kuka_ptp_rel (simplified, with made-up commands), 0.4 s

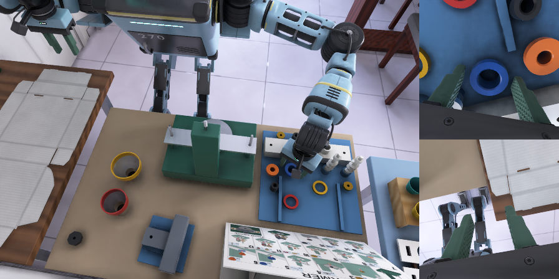R joints 143 58 -71 133 125 -108 83, 322 -237 323, -1 0 -100, 0 -100 0, 43. L joints 111 76 -94 95 86 -76 -10, 475 493 31, 0 0 -100, -50 -87 0, 64. Torso joints 328. Base. Camera 887 277 871, -50 -8 -86, -14 99 -1

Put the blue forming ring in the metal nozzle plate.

L: GRIP(37.7)
